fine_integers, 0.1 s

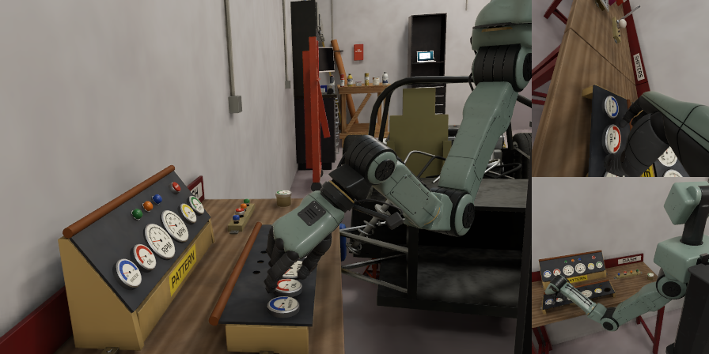R 634 419 79, 32 -35 -88, 74 67 0, 38, tips 20 17 148, 20 95 150, 8 54 76, -13 51 68. Base. Camera 629 1192 450, 5 -97 -23, -100 -3 -5
63383,41879,7914,10868,24452,-2704,3848,2037,1678,14848,1981,9482,14983,797,5389,7602,-1338,5139,6755,0,0,0

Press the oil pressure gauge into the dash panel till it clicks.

62799,41413,8699,10863,24449,-2701,3763,1980,1631,14853,1983,9521,14984,797,5177,8480,-1336,5019,7434,-7,0,0
